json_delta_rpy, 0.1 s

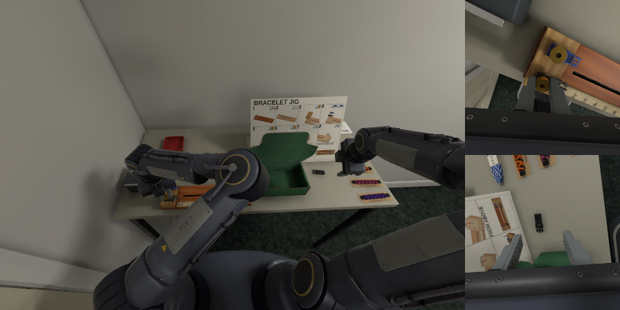R 421 -427 158, 32 -18 -93, -92 17 -36, 59. L 376 232 71, 0 0 -100, 34 -94 0, 19. Base. Head -3 50. Camera 49 -6 688, 64 -3 -77, -5 -100 0

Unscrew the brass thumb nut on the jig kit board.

{"left": {"grip": 0.00}}
